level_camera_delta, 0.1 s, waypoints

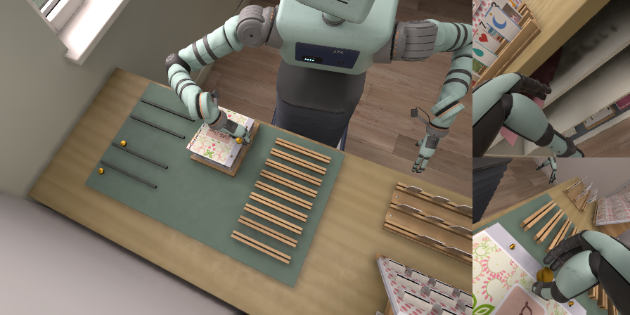R -91 978 466, 1 100 1, 91 -1 -41, 28, tips 13 19 104, 18 60 105, 3 60 106. L 523 1111 426, 0 100 1, 27 -1 96, 81, tips 13 10 103, 18 -89 104, 3 -90 105. Base. Camera 1832, -10 92 37, 99 10 0

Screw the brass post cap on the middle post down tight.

R500500498499458502501t500500500i500501500m500499500 L500500500499500500500 B500500500
